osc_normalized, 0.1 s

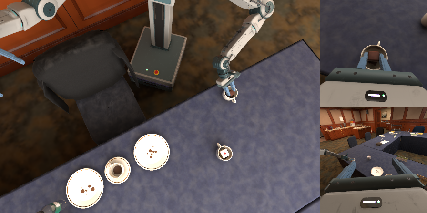R 810 -215 1360, 10 97 -22, 100 -9 3, 110. L 416 593 813, 37 59 -72, 84 -54 0, 33. Camera 909 312 1929, -24 -8 -97, -29 96 -1

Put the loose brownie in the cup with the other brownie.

[0.000, 0.000, 0.000, 0.000, 0.000, 0.000, -1.00, 0.000, 0.000, 0.000, 0.000, 0.000, 0.000, 0.40]
